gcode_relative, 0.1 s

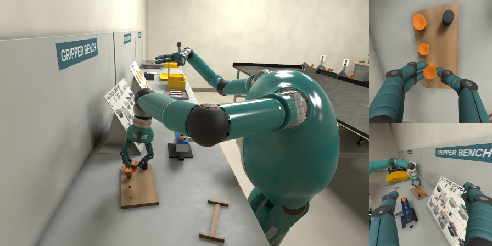R 523 -285 379, 24 96 -13, 97 -24 3, 126, tips 0 -75 146, 12 74 147, -12 74 147. L 504 279 95, 16 3 -99, -96 -23 -17, 17, tips 0 18 145, 12 -15 146, -12 -16 146. Base. Camera 222 1000 536, 15 -93 -35, -98 -18 5

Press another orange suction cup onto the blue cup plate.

T2 G91 G1 X-7.1 Y-19.2 Z13.3 A-0.5 B-5.5 C-0.7 S1.5
